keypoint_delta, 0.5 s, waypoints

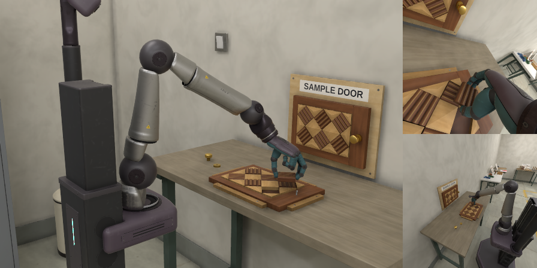R 277 509 1403, 2 100 -1, 98 -2 -20, 51, tips 15 13 124, 24 80 126, 7 80 125, -10 42 56, -22 42 51. Base. Camera 1377, 0 26 97, 100 0 0

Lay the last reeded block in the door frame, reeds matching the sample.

R446514477514500493486501509t501512498i500493499m499494499r500502499l500500500
